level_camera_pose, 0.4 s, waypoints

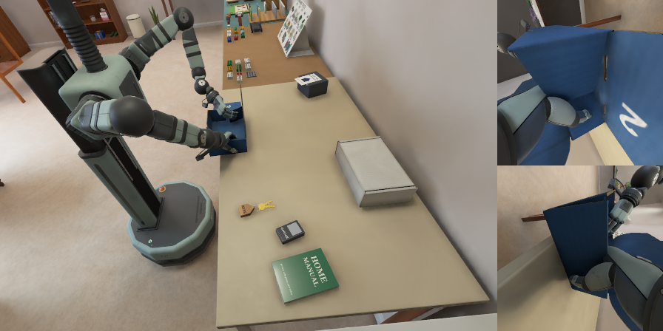R -116 661 723, 53 85 4, -5 -1 100, 12, tips 12 34 104, 18 60 105, 3 59 105, -11 55 102. L -126 648 946, 79 61 9, -10 -3 99, 1, tips 14 -32 104, 18 -47 106, 3 -44 104, -10 -41 101. Base. Camera 1462, -7 72 69, 100 9 0
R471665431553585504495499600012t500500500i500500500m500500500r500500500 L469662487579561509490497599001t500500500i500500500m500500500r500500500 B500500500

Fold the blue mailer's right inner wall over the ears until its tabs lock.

R471668430555584503494500600000t502506499r500501500 L469662487579561509490497599024t499514500i500488499m500486501r500485501
